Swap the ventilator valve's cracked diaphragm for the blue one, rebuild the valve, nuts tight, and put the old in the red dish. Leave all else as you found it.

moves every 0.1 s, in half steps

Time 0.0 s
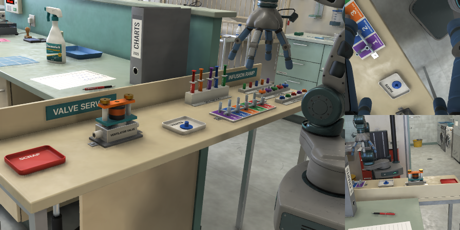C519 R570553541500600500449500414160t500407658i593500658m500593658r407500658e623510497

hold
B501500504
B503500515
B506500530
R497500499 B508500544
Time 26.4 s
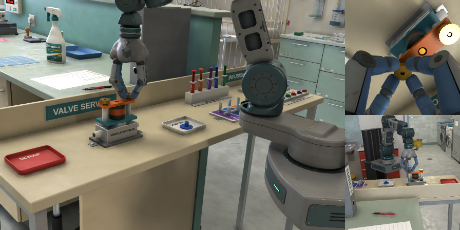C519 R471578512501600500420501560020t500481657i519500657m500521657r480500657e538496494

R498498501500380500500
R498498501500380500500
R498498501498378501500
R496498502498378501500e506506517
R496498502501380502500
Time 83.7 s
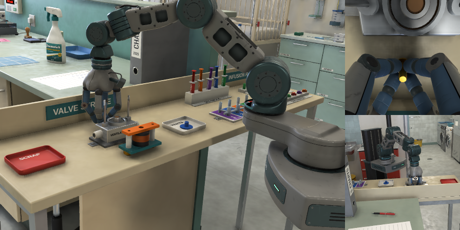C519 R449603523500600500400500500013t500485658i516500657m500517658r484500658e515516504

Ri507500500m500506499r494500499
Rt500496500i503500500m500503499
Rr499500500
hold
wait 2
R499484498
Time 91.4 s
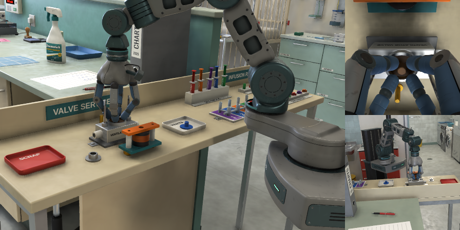C519 R463593505500600500400500500023t500479658i521500657m500521657r478500658e530502496

R500506500t500506500i495500500m500495500r506500500
Rt500505500i495500500m500495500r506500500
Rt500503499i497500499m500496499r504500499
Rt500505497i493500496m500492496r508500496
Rt500506496i491500495m500490494r510500494
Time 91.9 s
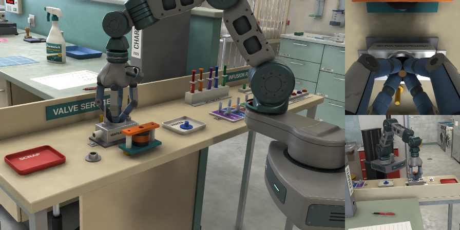C519 R463594505500600500400500500011t500485658i515500657m500515658r485500658e530503497

R500496500
R500482500t500504498i494500497m500493496r507500496
R502462499
R504428500
R509402500
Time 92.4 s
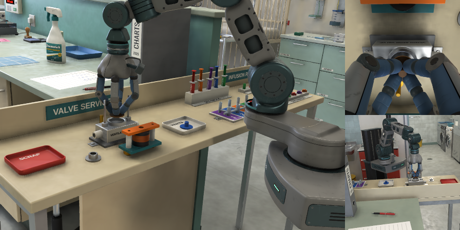C519 R463586505500600500400500500010t500486657i514500656m500515657r485500657e532501496

R528406503
R548430504t500505497i492500496m500491495r509500495
R576478506t500506497i491500496m500490495r510500495
R594526507t500507497m500489495
R598562507t500504498i494500497m500493497r507500497
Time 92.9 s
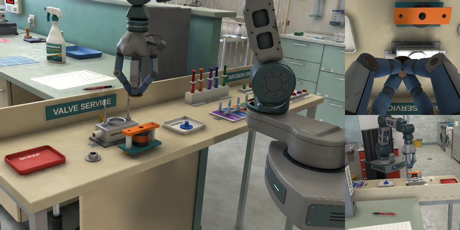C519 R479574506500600500400500500009t500486657i514500656m500514657r486500657e549494496

R596584506t500505498i493500497m500492496r508500496
R588598505t500506497i492500496m500491495r509500495
R580600505i491500495m500489494r511500494e530500517
R560588505
R539572504
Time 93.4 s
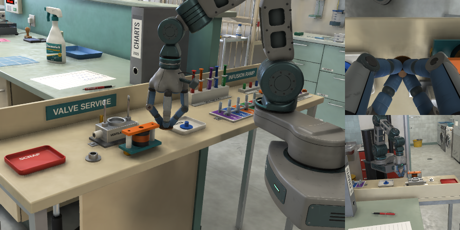C519 R499596507500600500400500500009t500486657i514500656m500514657r486500657e560493499

R518550500m500490495
R506530499t500505498i493500497m500492496r508500496
R500514500t500502499i498500499m500497499r503500499
R500504500t500499500i501500500m500501500r499500500
R500500500t500497500i503500500m500503500r497500500
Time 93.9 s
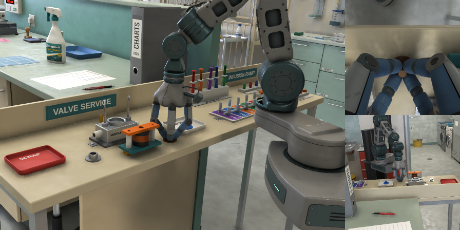C519 R503606507500600500400500500011t500485657i515500657m500515657r485500657e557494500

Rt500495500i505500500m500505500r495500500
Rt500493500i507500500m500507500r493500500
Rm500505500r495500500
hold
hold
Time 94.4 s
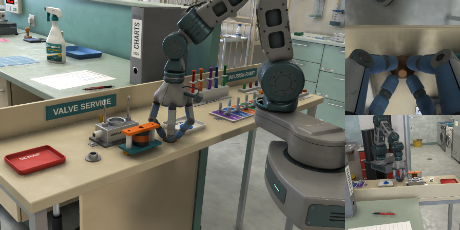C519 R503606507500600500400500500025t500478657i522500657m500522657r478500657e557494500

Ri500500501
Ri500500501
Rm500500501
hold
R500496500
R500484500
R503466505
R511440524
R524426546
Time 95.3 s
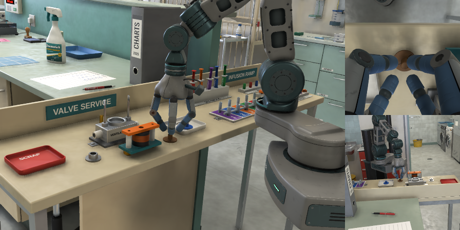C519 R504599509500600500400500500026t500477657i522500658m500522658r478500657e562492500

R541438578
R551462600
R549490601
R541510583
R525524548
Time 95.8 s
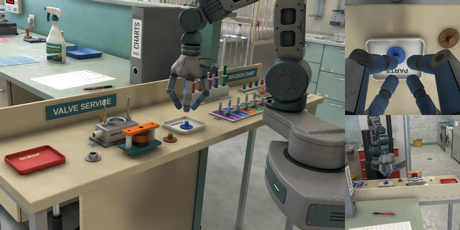C519 R515590530500600500400500500026t500477657i522500658m500522658r478500657e573492505

R509526520
R502518504
hold
hold
hold
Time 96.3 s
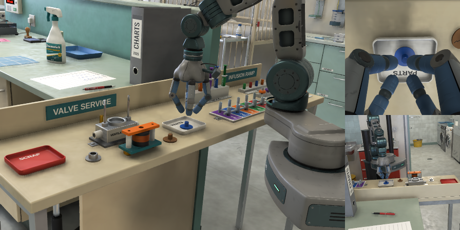C519 R517595535500600500400500500026t500477657i522500658m500522658r478500657e572492506

R496510497
R496524495
R496538495
R498544496
R499536498
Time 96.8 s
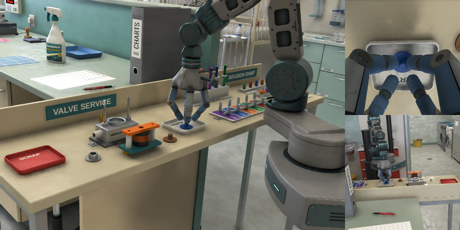C519 R516602534500600500400500500026t500477657i522500658m500522658r478500657e567493508

R500522500t500505501i495500500m500494500r505500501
R500512500t500510501r509500501
Rt500504500i494500499m500494499r504500500
Rt500505500i494500500m500494500r506500500
Rt500503499i497500499m500497499r503500499
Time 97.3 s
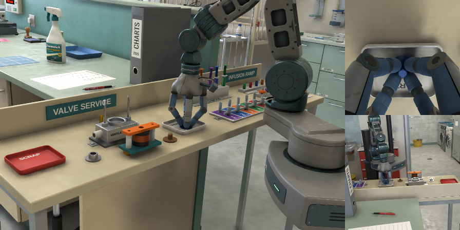C519 R516605534500600500400500500013t500484658i516500657m500516658r484500658e565494509

Rt500506498i494500497m500493497r508500497
Rt500508495i490500494m500489493r512500493
R500498500t500508495i489500494m500488493r512500493
R499482498i490500495
R491462495
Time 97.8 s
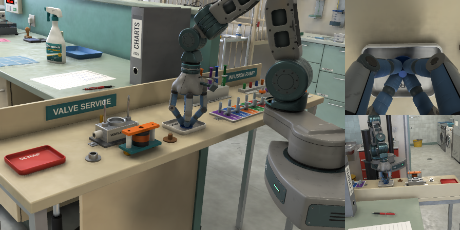C519 R516605534500600500400500500009t500486657i514500656m500514657r486500657e566494508

R467438482t500507497
R441418468e500496482
R420412456
R408414450
R397420444
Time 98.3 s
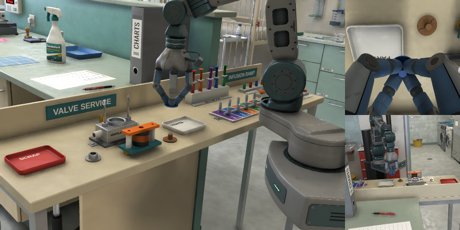C519 R500583525500600500400500500009t500486657i514500656m500514657r486500657e564493503

R393428442
R390438439
R387454438
R395484441
R411518451
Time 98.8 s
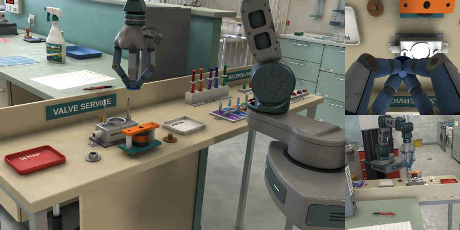C519 R474569511501600500400501500009t500486657i514500656m500514657r486500657e542496497

R441558468
R468586484
R490580493
R499556498
R500528500
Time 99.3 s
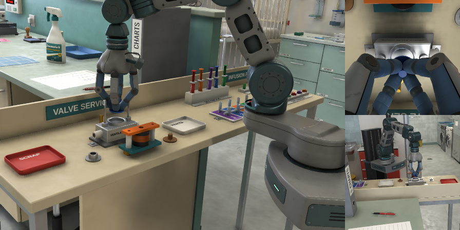C519 R463586505501600500400501500009t500486657i514500656m500514657r486500657e531501496

hold
hold
hold
R502508499
R502518499
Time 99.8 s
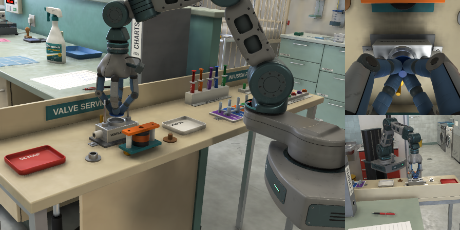C519 R463588505500600500400500500009t500486657i514500656m500514657r486500657e531501496

R502526499
R501528502e495510509
R501524502
R500518500t500506497i493501496m501492496r508501496
R499508498t500502499i498500499m500497499r503500499
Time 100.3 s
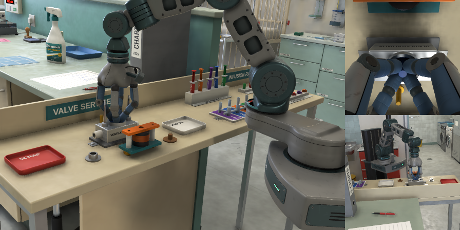C519 R463595505500600500400500500009t500486657i515500656m500514657r486500657e530503497

R499500498t500499500i501500500m500501500r499500500
Rt500497500i503500500m500503500r497500500
Rt500496500i504500500m500504500r496500500
hold
Rm500502500r498500500
R500498500t500498500i502500500
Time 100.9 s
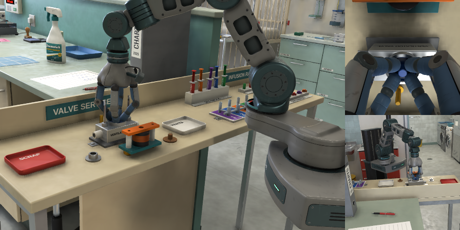C519 R463594505500600500400500500016t500483657i518500656m500518657r482500657e530503497

R500484500i502500500
R500462500
R500430500t500499500m500501500r499500500
R499410498t500494500i505500501m500506500r493500500
R496414482i505500501m500506500
